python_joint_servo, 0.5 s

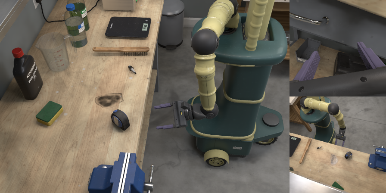R joints -75 73 11 104 73 -86 144, 327 457 767, 97 9 -23, 20 -85 48, 80. Torso joints 629. Camera 204 1360 1895, 13 -67 -74, -99 -13 -5
arm.servo_j([-1.302, 1.265, 0.195, 1.824, 1.275, -1.504, 2.514])
arm.gripper.move(0.080)
torso.move(0.629)

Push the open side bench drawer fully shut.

finish()
